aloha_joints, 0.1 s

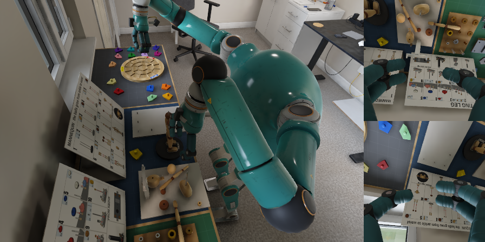R joints 97 82 -33 98 103 -113 -61, 483 -314 353, 15 11 -98, -29 96 6, 32, tips 0 -25 129, 12 24 131, -12 23 130. L joints 107 73 -39 115 101 -114 -21, 448 215 349, 25 1 -97, 0 100 1, 52, tips 0 35 132, 12 -34 133, -12 -34 133. Torso joints 413. Base. Camera 550 544 822, -21 -64 -73, -96 27 4
[1.860, 1.272, -0.674, 2.013, 1.757, -1.990, -0.359, 0.41, 0.000, 0.035, 0.132, 0.012, -0.034, 0.133, -0.012, -0.034, 0.133, 1.691, 1.428, -0.568, 1.718, 1.794, -1.979, -1.064, 0.25, 0.000, -0.025, 0.129, 0.012, 0.024, 0.131, -0.012, 0.023, 0.130, 0.413, 0.000, 0.000, 0.000]

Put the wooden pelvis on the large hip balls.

[1.860, 1.273, -0.674, 2.012, 1.757, -1.991, -0.360, 0.42, 0.000, 0.035, 0.132, 0.012, -0.034, 0.133, -0.012, -0.034, 0.133, 1.692, 1.428, -0.567, 1.720, 1.793, -1.978, -1.062, 0.25, 0.000, -0.025, 0.129, 0.012, 0.024, 0.131, -0.012, 0.023, 0.130, 0.413, -0.006, -0.015, 0.065]
